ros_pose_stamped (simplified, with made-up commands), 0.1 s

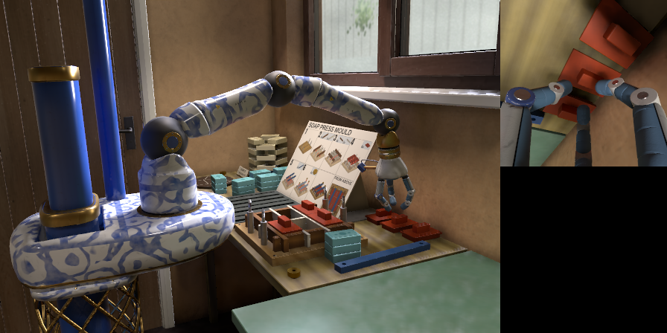R 718 -27 64, 15 -1 -99, 99 4 15, 33, tips 0 -24 146, 21 13 146, -21 12 147. Base. Camera -98 -1037 468, 33 92 -21, 94 -35 -4
pose: {position: {x: 0.7175, y: -0.0265, z: 0.0639}, orientation: {x: 0.690, y: 0.720, z: 0.048, w: 0.057}}
gripper: {position: 0.0329}
thumb: {thumb_x: 0.0000, thumb_y: -0.0244, thumb_z: 0.1463}
index: {index_x: 0.0214, index_y: 0.0126, index_z: 0.1462}
middle: {middle_x: -0.0209, middle_y: 0.0118, middle_z: 0.1465}
base: {forward: 0.0000, left: 0.0000, turn_left: 0.000}

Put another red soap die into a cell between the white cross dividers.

pose: {position: {x: 0.7259, y: -0.0237, z: 0.0556}, orientation: {x: 0.686, y: 0.723, z: 0.052, w: 0.062}}
gripper: {position: 0.0331}
thumb: {thumb_x: 0.0000, thumb_y: -0.0239, thumb_z: 0.1463}
index: {index_x: 0.0215, index_y: 0.0127, index_z: 0.1461}
middle: {middle_x: -0.0211, middle_y: 0.0120, middle_z: 0.1466}
base: {forward: 0.0000, left: 0.0001, turn_left: 0.000}
